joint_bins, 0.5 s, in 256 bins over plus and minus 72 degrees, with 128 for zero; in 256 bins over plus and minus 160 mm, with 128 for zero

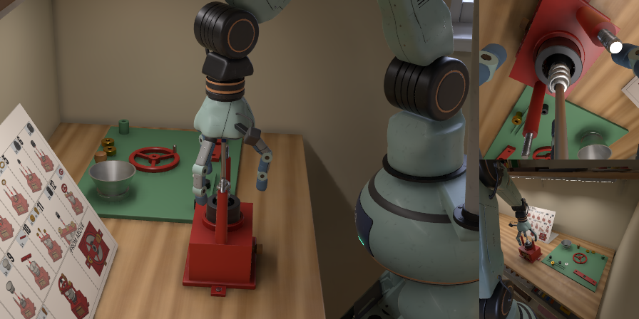R joints -36 12 110 -5 52 39, 341 255 158, -2 1 -100, 100 -1 -2, 105, tips 0 -61 147, 53 30 147, -52 30 147. Torso joints 269. Base. Camera 312 1267 692, 0 -90 -44, -100 -3 4

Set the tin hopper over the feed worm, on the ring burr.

127 120 118 129 146 127 191 128 128 128 128 128 128 128 128 128 128 128 128 128
